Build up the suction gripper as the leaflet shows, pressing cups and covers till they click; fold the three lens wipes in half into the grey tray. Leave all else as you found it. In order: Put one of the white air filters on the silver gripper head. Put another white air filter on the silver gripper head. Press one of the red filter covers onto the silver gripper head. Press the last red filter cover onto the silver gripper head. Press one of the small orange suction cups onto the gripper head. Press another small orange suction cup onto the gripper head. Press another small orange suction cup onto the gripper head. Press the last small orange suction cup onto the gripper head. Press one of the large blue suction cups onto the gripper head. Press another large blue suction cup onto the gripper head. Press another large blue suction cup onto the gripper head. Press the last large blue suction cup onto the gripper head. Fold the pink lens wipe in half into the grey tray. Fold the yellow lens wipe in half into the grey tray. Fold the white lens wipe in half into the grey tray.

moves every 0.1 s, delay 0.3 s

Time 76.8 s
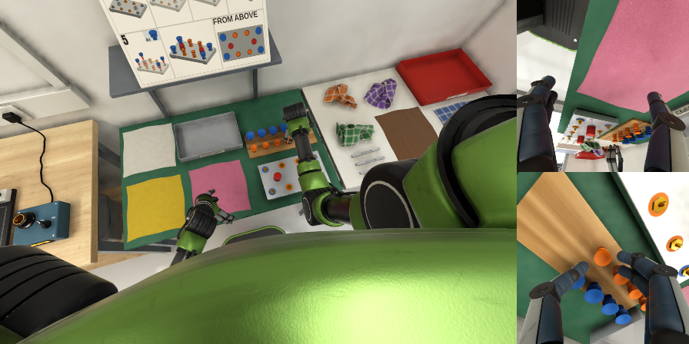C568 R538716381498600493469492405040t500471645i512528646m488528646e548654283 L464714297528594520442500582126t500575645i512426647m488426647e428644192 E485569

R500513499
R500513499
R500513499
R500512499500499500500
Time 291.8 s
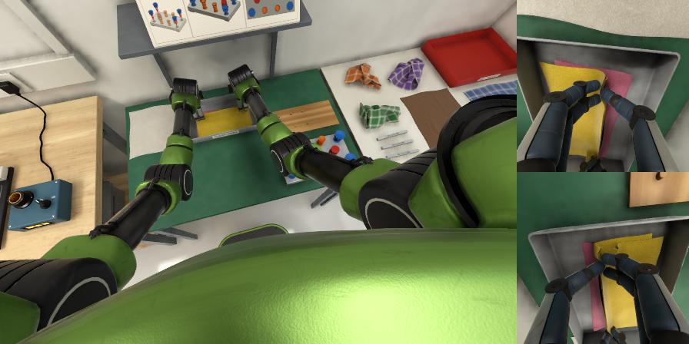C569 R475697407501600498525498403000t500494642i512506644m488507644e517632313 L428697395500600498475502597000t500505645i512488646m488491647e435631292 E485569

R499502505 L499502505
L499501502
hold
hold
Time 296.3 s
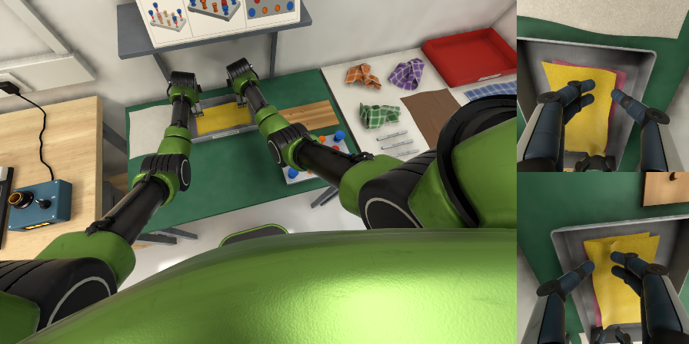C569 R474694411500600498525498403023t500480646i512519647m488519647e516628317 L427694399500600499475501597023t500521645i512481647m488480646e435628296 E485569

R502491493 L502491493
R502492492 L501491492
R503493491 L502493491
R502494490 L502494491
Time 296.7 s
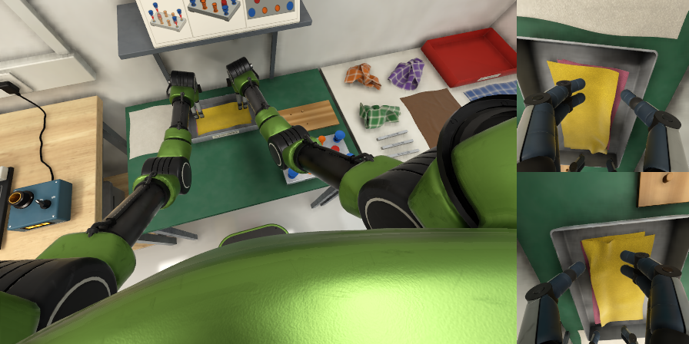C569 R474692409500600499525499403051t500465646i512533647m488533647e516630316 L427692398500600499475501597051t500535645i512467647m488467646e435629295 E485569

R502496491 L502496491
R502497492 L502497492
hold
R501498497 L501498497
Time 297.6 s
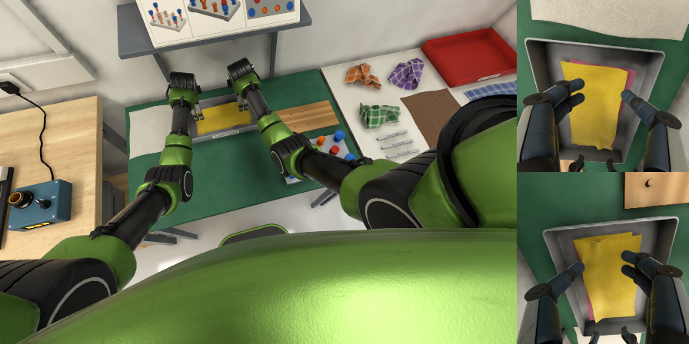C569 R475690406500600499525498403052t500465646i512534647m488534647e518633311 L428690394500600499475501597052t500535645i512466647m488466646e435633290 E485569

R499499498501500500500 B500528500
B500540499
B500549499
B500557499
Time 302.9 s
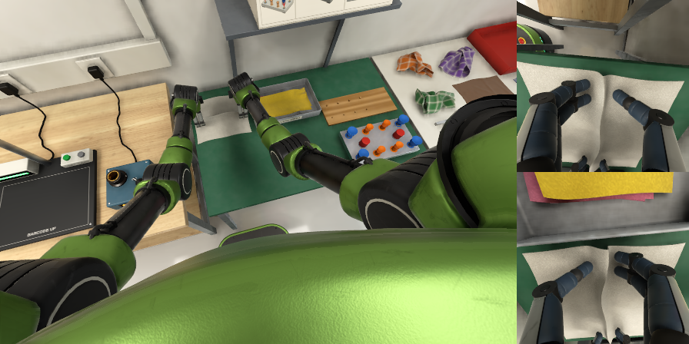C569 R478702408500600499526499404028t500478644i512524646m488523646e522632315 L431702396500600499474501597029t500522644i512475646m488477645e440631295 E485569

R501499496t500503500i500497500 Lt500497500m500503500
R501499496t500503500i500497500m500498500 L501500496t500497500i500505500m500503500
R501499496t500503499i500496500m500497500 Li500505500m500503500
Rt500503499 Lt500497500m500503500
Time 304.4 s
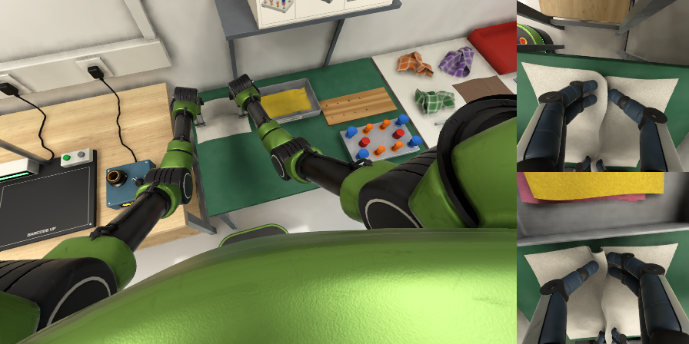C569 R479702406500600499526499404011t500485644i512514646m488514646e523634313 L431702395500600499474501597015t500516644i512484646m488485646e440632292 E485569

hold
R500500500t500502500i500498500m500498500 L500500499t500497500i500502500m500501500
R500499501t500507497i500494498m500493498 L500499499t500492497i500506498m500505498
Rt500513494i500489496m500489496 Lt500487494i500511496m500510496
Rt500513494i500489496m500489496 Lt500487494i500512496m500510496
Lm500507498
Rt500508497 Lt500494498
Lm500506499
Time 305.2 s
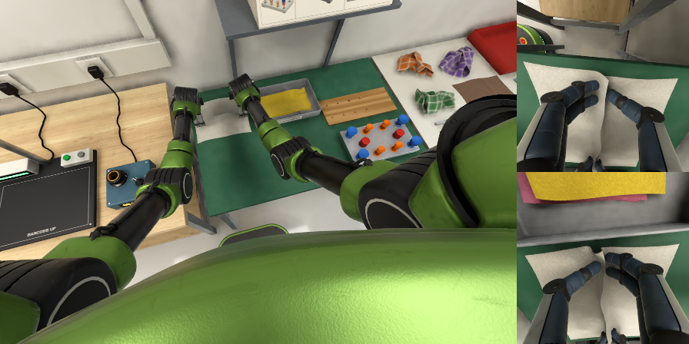C569 R479702407500600499526499404000t500492642i512510644m488509644e523633314 L431702395500600499474501597004t500510642i512489644m488489644e440632292 E485569

Lt500493498
Ri500493498m500492497 Li500507498m500506498
Rt500509496 Lm500507498
Lt500492497i500508498
Ri500493497 Li500508497
Lt500491496m500508497
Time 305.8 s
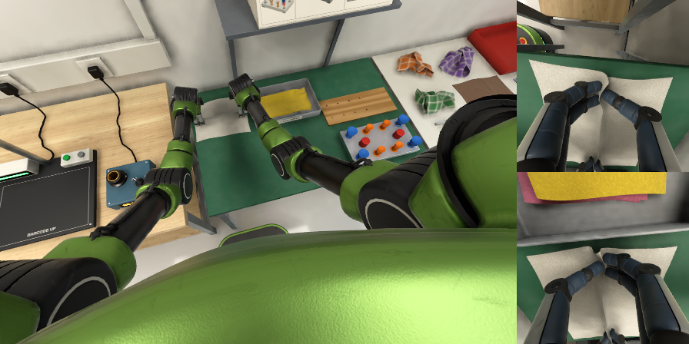C569 R479702407500600499526499404000t500493642i512508644m488509645e523633314 L431702395500600499474501597000t500507642i512491644m488491644e440633292 E485569

Li500509497
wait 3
R501498499 L500499498
R501497499 L500498498
R501495499 L500495498
R500492499 L500492499
R500488499 L500488499
R500485499 L500485499
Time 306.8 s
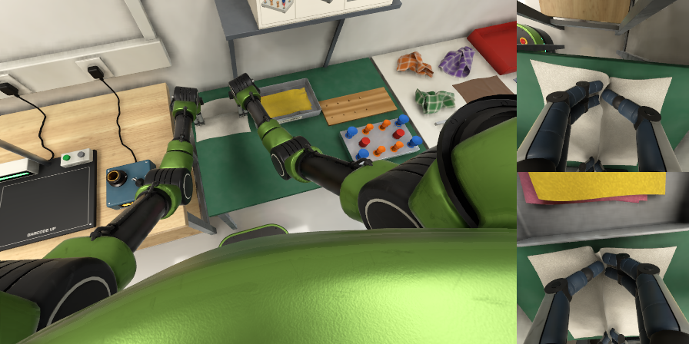C569 R479702407500600499526499404000t500493642i512508645m488509645e523633314 L431702394500600499474501597000t500507642i512492645m488491645e440633292 E485569

R501482499 L500482499
R501481499 L500480499
R501479500i500493497 L500479498
R500479499 L500479498
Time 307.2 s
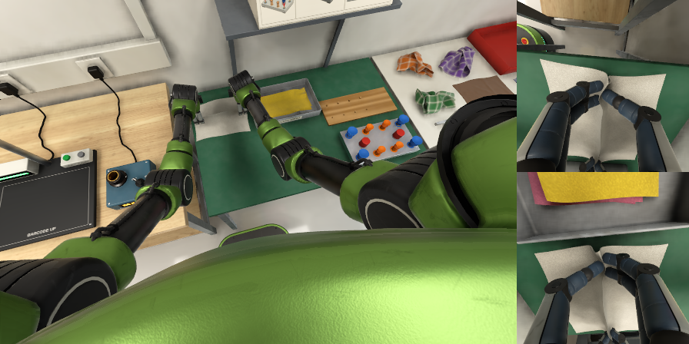C569 R479698407500600499526499404000t500493642i512508645m488509645e523633313 L431698394500600499474501597000t500507642i512492645m488491645e440633291 E485569

R501479498 L500479496
R501480496 L501479495
R502480493 L502480493
R503481491 L502481491
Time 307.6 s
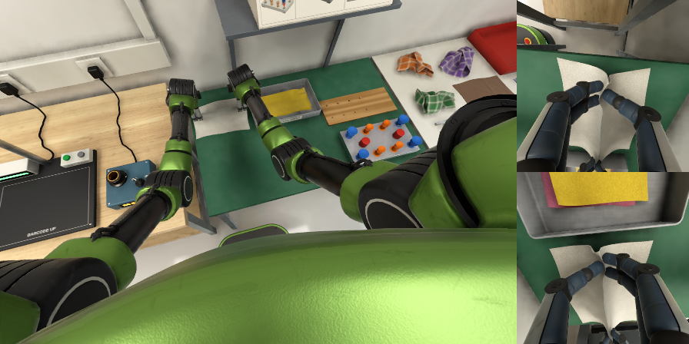C569 R479691407500600499526499404000t500493642i512508645m488509645e523634313 L431691394500600499474501597000t500507642i512492645m488491645e440634291 E485569

R503482489 L503482489
R503482488 L503483488
R504483486 L503484486
R504484485 L503484485
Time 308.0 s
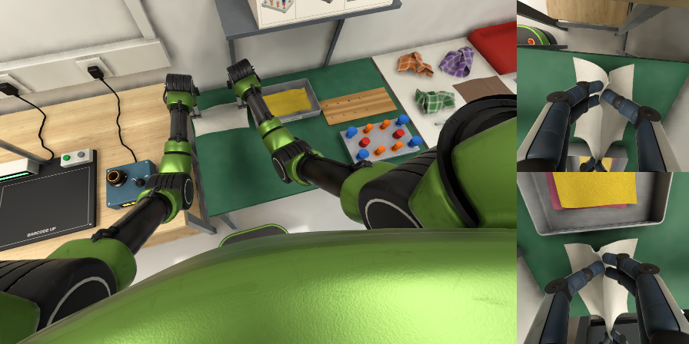C569 R480685405500600499526499404000t500493642i512508645m488509645e524635312 L432685392500600499474501597000t500507642i512492645m488491645e440635289 E485569

R504485485 L504484485
R504486485 L504485485
R505487484 L504487484
R505487484 L504487483
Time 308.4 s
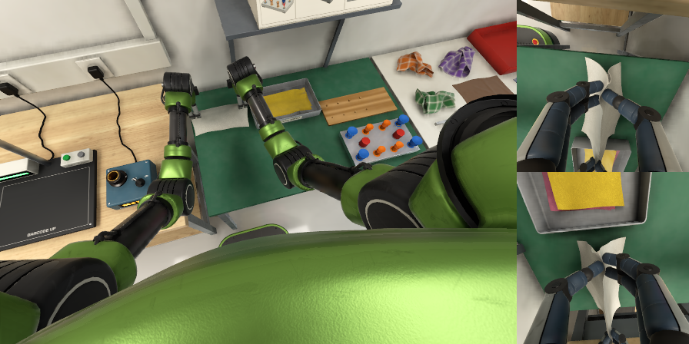C569 R481680401500600499526499404000t500493642i512508645m488509645e525637309 L433680388500600499474501597000t500507642i512492645m488491645e441637286 E485569

R505488483 L504488482
R505488482m500491497 L505488482
R505488482 L505488483m500509497
R505488482 L505489482
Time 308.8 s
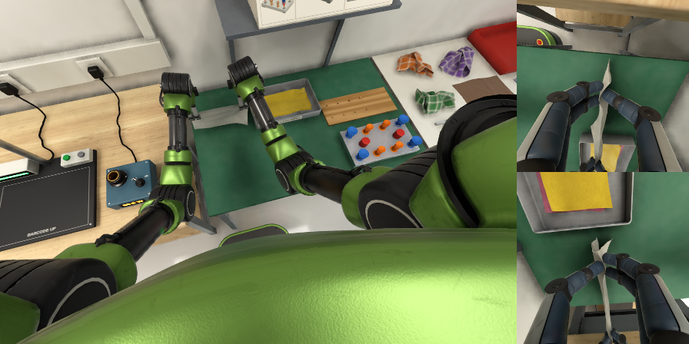C569 R482676396500600499526499404000t500493642i512508645m488509645e526639305 L434676383500600499474501597000t500507642i512492645m488491645e441639282 E485569

R505488483 L504488483t500490496
R505489482 L504489482
R505491481 L504490482
R505492481 L505492481i500509496m500509496
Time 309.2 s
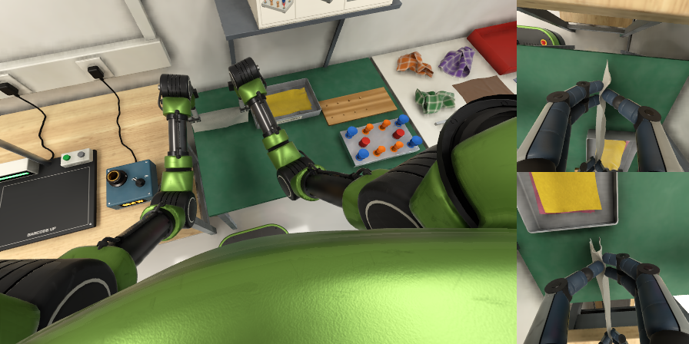C569 R484672390500600499526499404000t500493643i512507644m488508645e528642302 L436672377500600499474501597000t500507643i512492645m488492645e442642278 E485569

R505493481 L505494480
R505494480 L505494479
R505494480 L505494480
R506494480 L505494480
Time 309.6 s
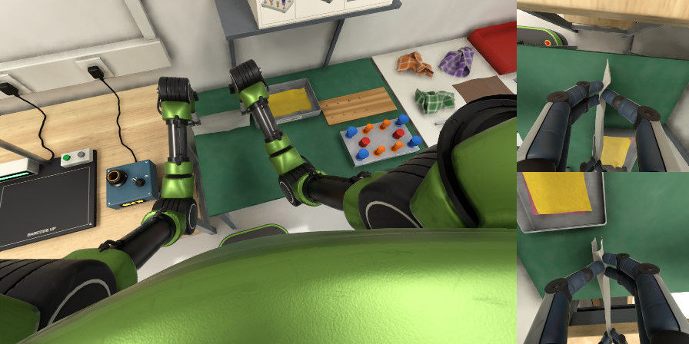C569 R485669385500600499526499404000t500493643i512507644m488508645e529644298 L437669372500600499474501597000t500507643i512492645m488491645e442643274 E485569

R506494482 L505494482
R505495483 L504495483
R504496486 L504495486
R503496488 L503496488
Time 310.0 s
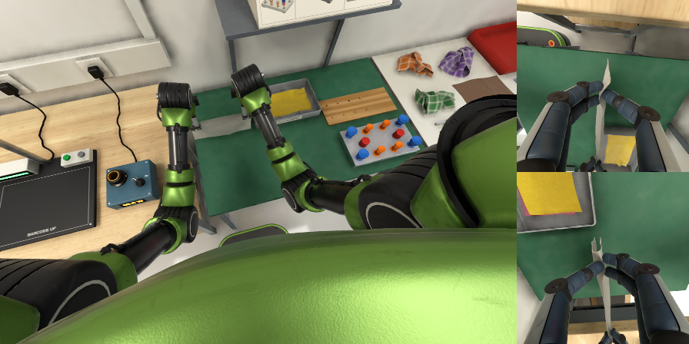C569 R488669375500600499526499404000t500493643i512507644m488508645e532647290 L440669362500600499474501597000t500507643i512492645m488491645e444647266 E485569

R502497491 L502497491
L501498494
R501499497
hold
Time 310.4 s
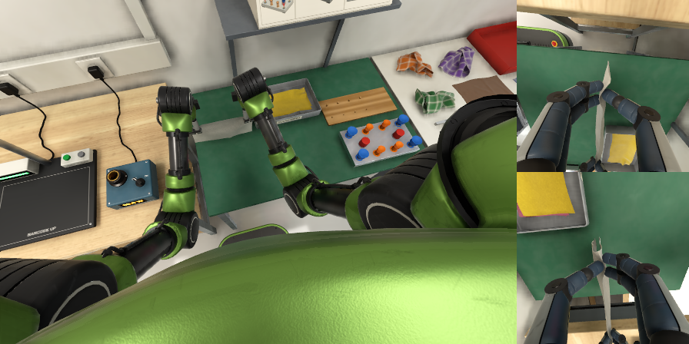C569 R489667370500600499526499403000t500493643i512507644m488508645e534649287 L441667358500600499474501597000t500507643i512492645m488491645e444649263 E485569

hold
hold
hold
hold
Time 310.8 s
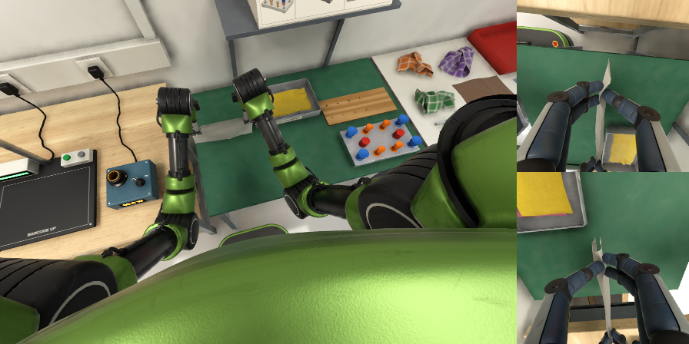C569 R489667369500600499526499404000t500493643i512507644m488508645e534649286 L441667357500600499474501597000t500507643i512492645m488491645e444649262 E485569

hold
hold
hold
B500496500
B500487500
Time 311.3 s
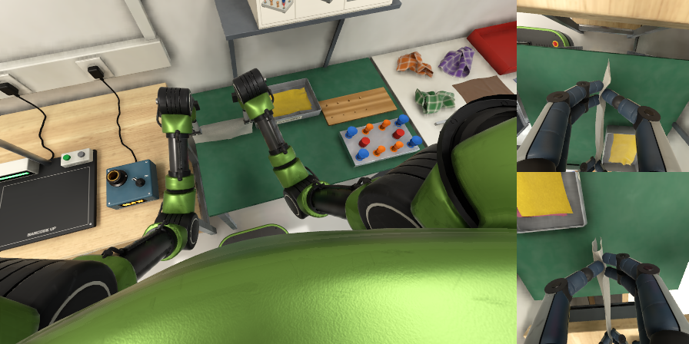C569 R489667369500600499526499403000t500493643i512507644m488508645e534649286 L441667357500600499474501597000t500507643i512492645m488491645e444649262 E485569

B500475500
B500464499
L506499501 B500454499
B499445499
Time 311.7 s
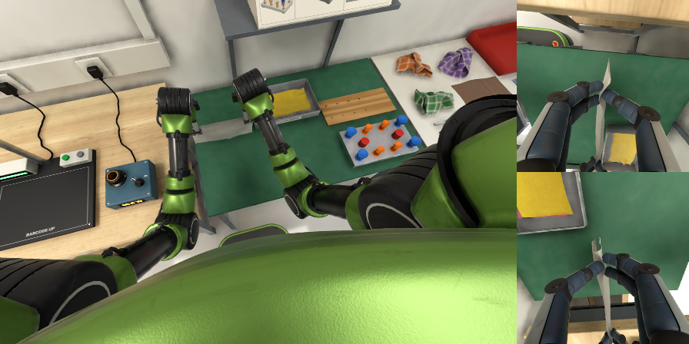C569 R489667369501600499526499403000t500493643i512507644m488508645e536649287 L442667357500600499474501597000t500507643i512492645m488491645e446649263 E485569

R502499499 B499439499
B500436499
B500435499
B500436499
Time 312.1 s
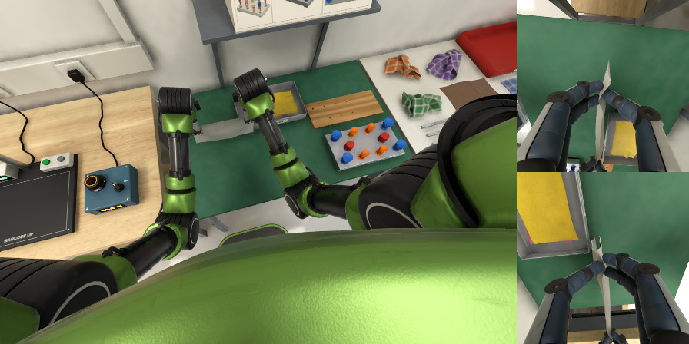C569 R496667372500600499526499403000t500493643i512507644m488508645e541648289 L448667360500600499475501597000t500507643i512492645m488491645e451648265 E485569

B500439499
B500444499
B499451499
B499460499
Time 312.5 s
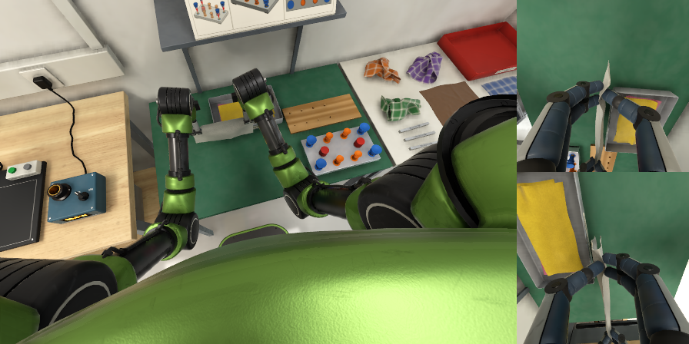C569 R495667370500600499526499403000t500493643i512507644m488508645e539649287 L447667358500600499475501597000t500507643i512492645m488492645e449649264 E485569

B500471500
B500482500
hold
hold
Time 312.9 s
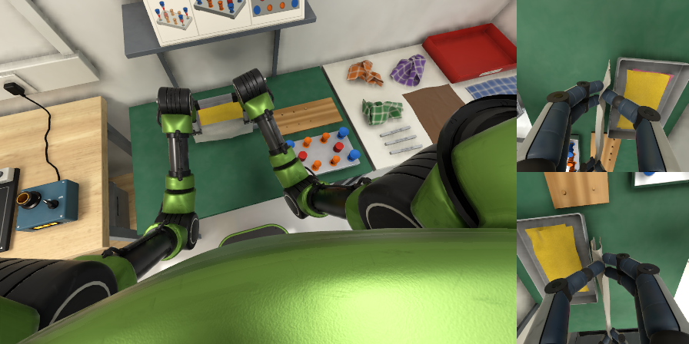C569 R495665371500600499526499403000t500493643i512507644m488508645e539647288 L447665359500600499475501597000t500507643i512492645m488492645e449647264 E485569

hold
hold
hold
hold
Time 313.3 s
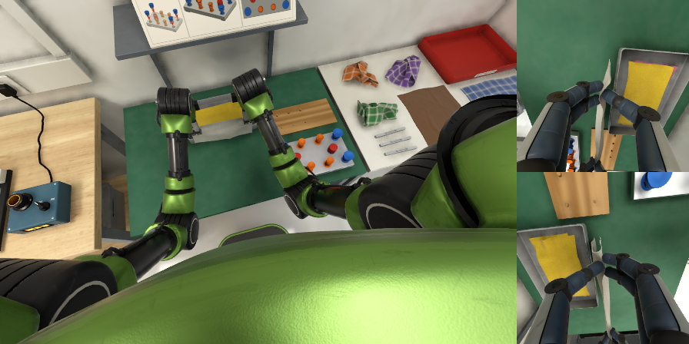C569 R489666371500600499527499404000t500493643i512507644m488508645e534648288 L441666358500600499473501596000t500507643i512492645m488492645e444648263 E485569

hold
hold
hold
hold
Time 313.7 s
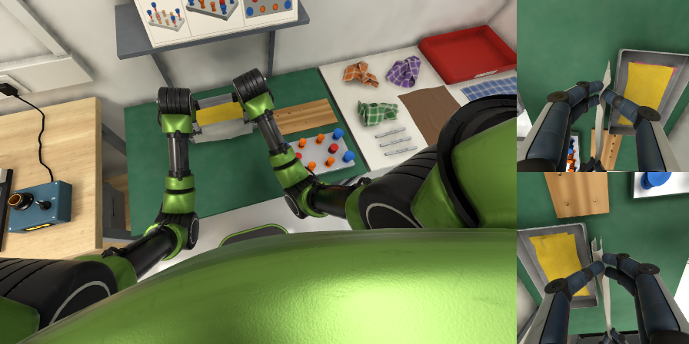C569 R490668368500600499526499404000t500493643i512507644m488508645e535649285 L443668356500600499474501597000t500507643i512492645m488492645e445649261 E485569

hold
hold
hold
R500499500 L500499500
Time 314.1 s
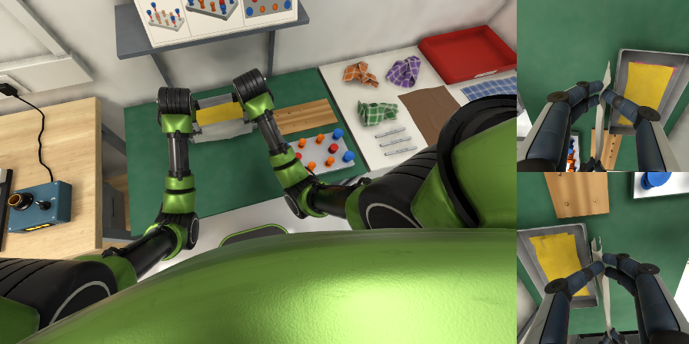C569 R490668368500600499526499404000t500493643i512507644m488508645e535649285 L442668356500600499474501597000t500507643i512492645m488492645e445649261 E485569

R500499501 L500499501
R499500503 L499500503
R499500505 L499500505
R499500508 L498500508
R498500511 L498500510
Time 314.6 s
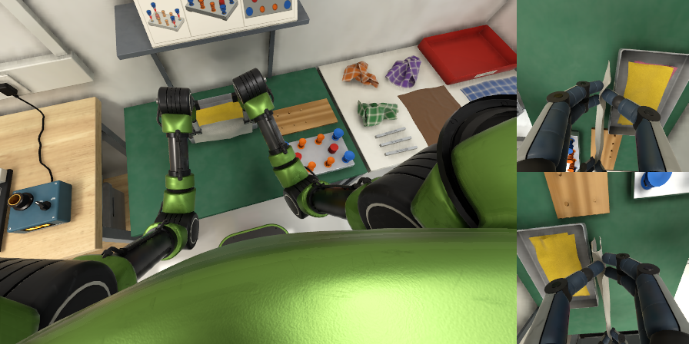C569 R490667368500600499526499404000t500493643i512507644m488508645e535649286 L442668356500600499474501597000t500507643i512492645m488492645e445649261 E485569

R498501513 L497501513
R497501515 L497501515500499500500
R497500517 L497500516
R497501517 L497501517
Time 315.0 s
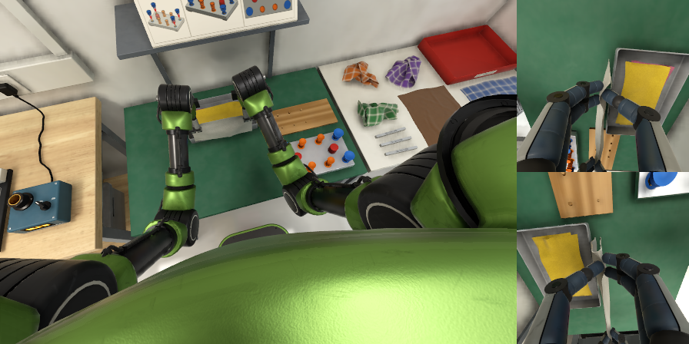C569 R489668371500600499526499404000t500493643i512507644m488508645e534649288 L442668358500600499474501597000t500507643i512492645m488492645e445648264 E485569

R497503516 L496504516
R496506515 L496507515
R496508515 L496509514
R496509514 L496509514
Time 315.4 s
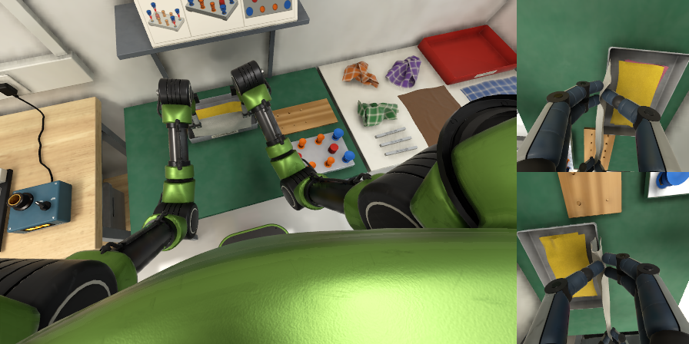C569 R488668377500600499526499404000t500493643i512507644m488508645e532647291 L441668364500600499473501596000t500507643i512492645m488492645e445647268 E485569

R497510513 L496510513
R497512512 L496511512
R497513512 L497512511
R497513511 L497513510
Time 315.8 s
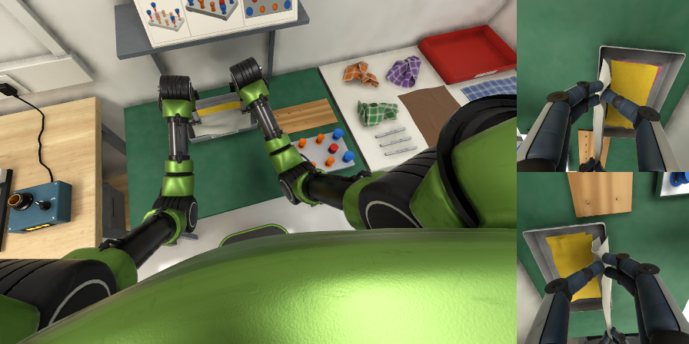C569 R487671382500600499526499404000t500493643i512507644m488508645e531645295 L439671369500600498473502596000t500507643i512492645m488492645e444645272 E485569

R497514510 L497514509
R498514510 L497514509
R498513511 L497513511
R497512511 L497513512
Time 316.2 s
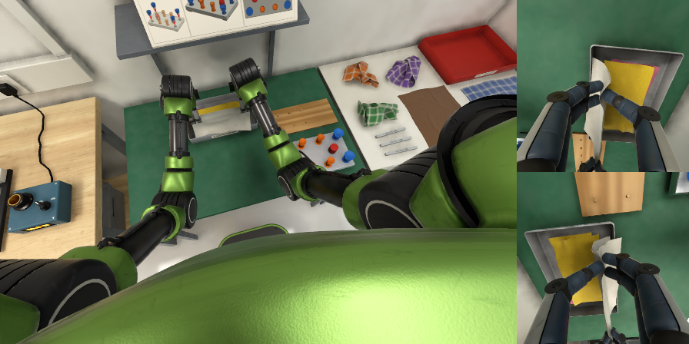C569 R486675386500600499526499404000t500493643i512507644m488508645e530644297 L438675373500600499473501596000t500507643i512492645m488492645e444644274 E485569

R497512512 L496512512
R497512512 L496512512
R497512512 L496512512
R497512513 L497512512
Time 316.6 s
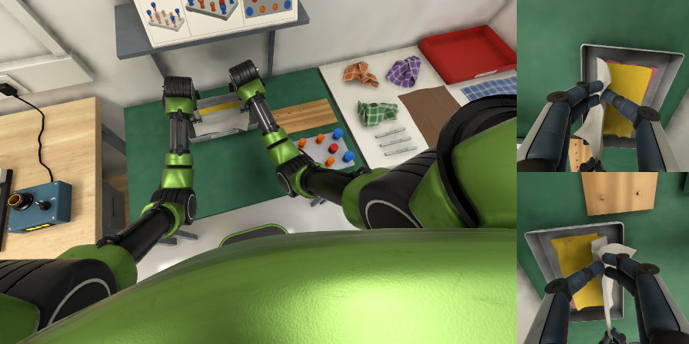C569 R485680390500600499526499404000t500493643i512507644m488508645e529643299 L437680377500600498473502596000t500507643i512492645m488492645e444642276 E485569

R497512512 L497512512
R497512513 L497511512
R497511512 L496511512
R497512512 L496512512
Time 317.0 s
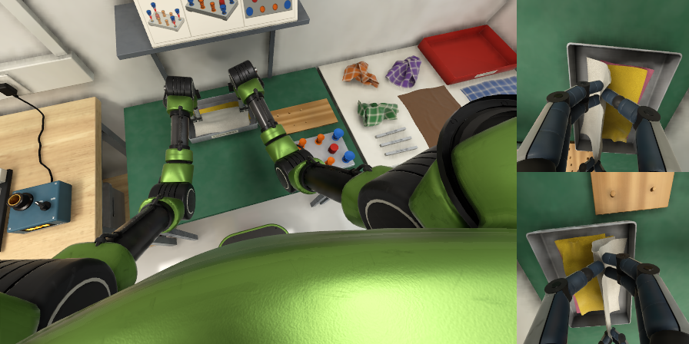C569 R483684394500600499526499404000t500493643i512507644m488508645e528641302 L436685382500600498473502596000t500507643i512492645m488492645e443641279 E485569

R496511512 L496512512
R496511513 L496511513
R497511513 L496511513
R497511513 L496510513
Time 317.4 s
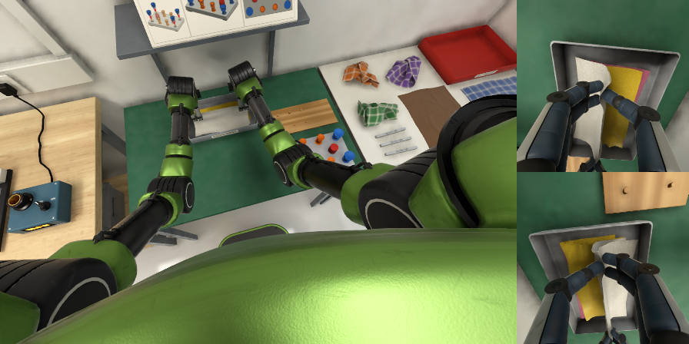C569 R482688398500600499526499404000t500493643i512507644m488508645e527638306 L435688385500600498473502596000t500507643i512492645m488492645e443638283 E485569

R497511513 L496511512
R497511513 L496510513
R497511513 L496511513
R497510513 L497510512
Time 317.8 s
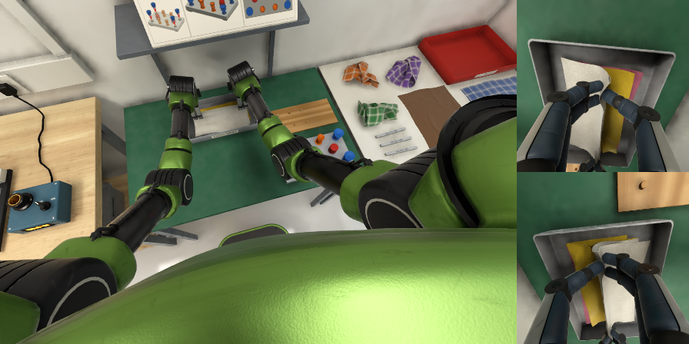C569 R481693404500600499526499404000t500493643i512507644m488508645e525635310 L433693391500600498473502596000t500507643i512492645m488492645e442635288 E485569

R497509512 L497509511
R497507510 L497507510
R498505508 L498505508
R499504506 L498504506
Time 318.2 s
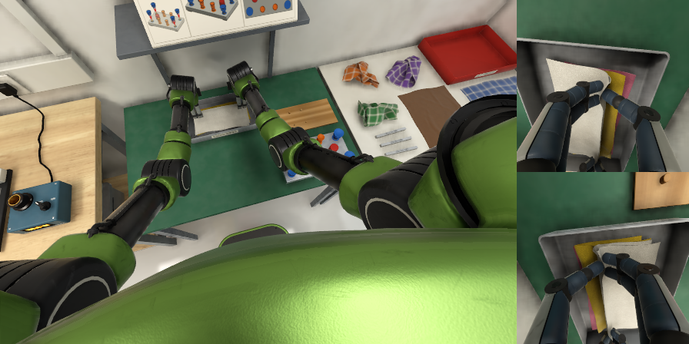C569 R479697408500600499526499404000t500493643i512507644m488508645e523631315 L432697395500600498473502596000t500507643i512492645m488492645e441630293 E485569

R499502505 L499502504
L499501502
R500500501
Rt500510496
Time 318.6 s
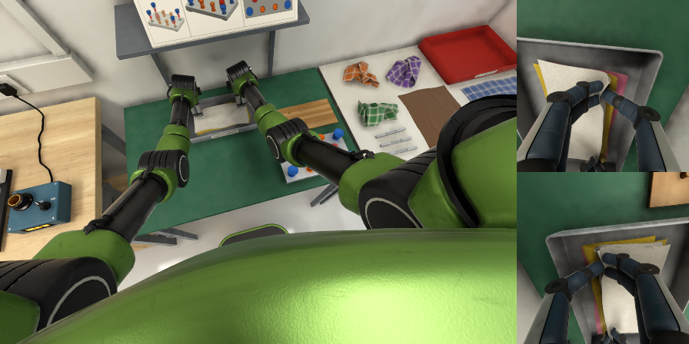C569 R479699412500600499526499404000t500493643i512507644m488508645e521626319 L431700399500600499473501596000t500507643i512492645m488492645e441626297 E485569

L500499499
Ri500492497
hold
hold
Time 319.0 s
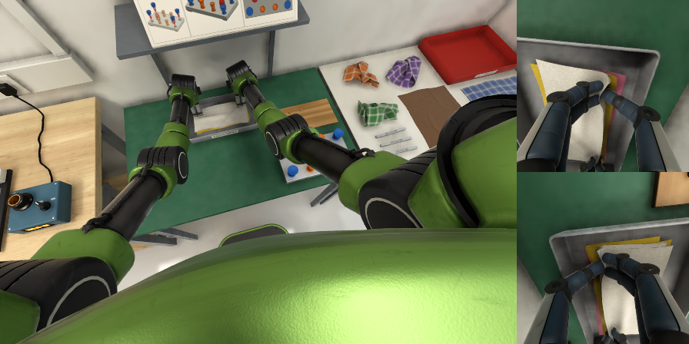C569 R478700413500600499526499404000t500493643i512508645m488509645e520625320 L431700399500600499473501596000t500507643i512492645m488492645e441625298 E485569

R501498499t500508496i500494497m500492497 L500498499t500492496i500507497m500508497
Rt500500499i500501499m500500499 Lt500500499i500500499m500500499
R500498500t500490502i500509502m500508501 L500498500t500510502i500491501m500492501
R500499501t500487502i500512502m500511501 L499498501t500513502i500489501m500489501
Rt500488503 Lt500512503i500489502
R500499501 L499498501i500494501
R500498500 L500499500
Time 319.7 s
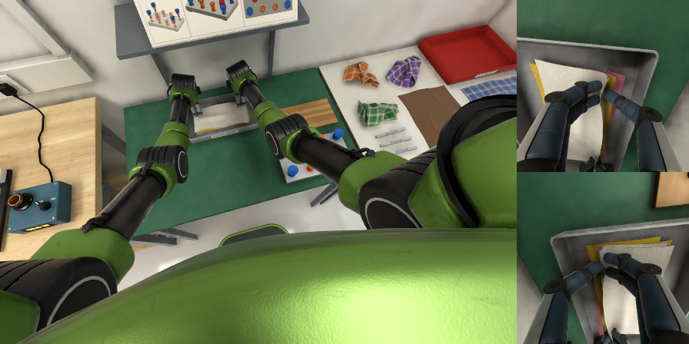C569 R478700413500600499526499404006t500488644i512512645m488512645e520625320 L431700400500600499473501596007t500512644i512488645m488488646e440624299 E485569

R500498500 L500499500
R500498500
L500498500
R500498501 L500498501
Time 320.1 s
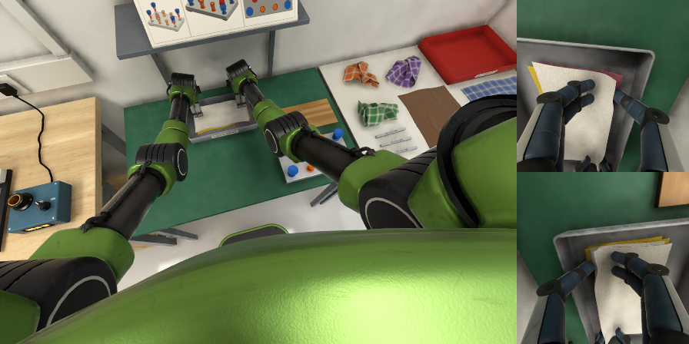C569 R478700414500600499526499404023t500479646i512520647m488519646e520623321 L430700401500600499473501596023t500521646i512480647m488481647e440623300 E485569

R500498502 L499497502
R499496503 L499496502
R499495502 L499495502
R499493502 L499494502
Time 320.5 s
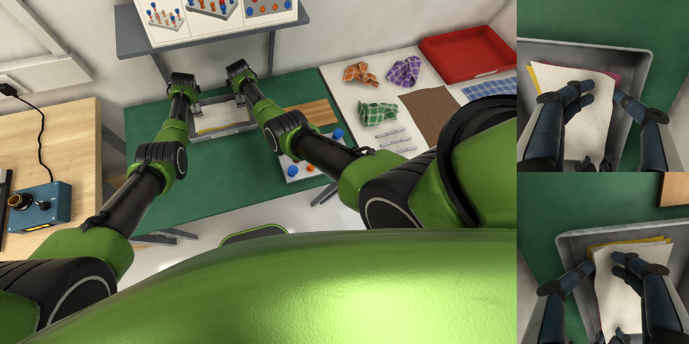C569 R478700414500600499526499404023t500479646i512520647m488520646e520623322 L430700401500600499473501596023t500521646i512480647m488480647e440622300 E485569

R500492502 L499492502
R500490501 L500490500
R501489499 L500489499
R501489496 L501489496
